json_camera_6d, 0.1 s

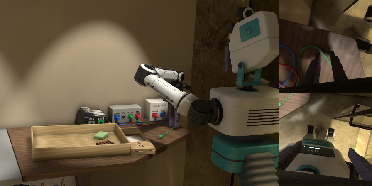R 473 -113 1890, -5 97 22, 94 -3 35, 128. L 182 167 2119, -5 97 22, 71 19 -67, 24. Base. Camera 642, 4 -97 -22
{"right": {"position": [0.473, -0.113, 1.890], "rotation": [-0.345, -0.221, 0.912, 0.937, -0.034, 0.347], "gripper": 0.128}, "left": {"position": [0.182, 0.167, 2.119], "rotation": [0.698, -0.127, 0.704, 0.714, 0.185, -0.675], "gripper": 0.024}, "base": [0.000, 0.000, 0.000]}

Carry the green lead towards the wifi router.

{"right": {"position": [0.473, -0.112, 1.890], "rotation": [-0.345, -0.221, 0.912, 0.937, -0.034, 0.347], "gripper": 0.128}, "left": {"position": [0.182, 0.166, 2.119], "rotation": [0.699, -0.127, 0.704, 0.714, 0.185, -0.675], "gripper": 0.027}, "base": [0.000, 0.000, 0.000]}
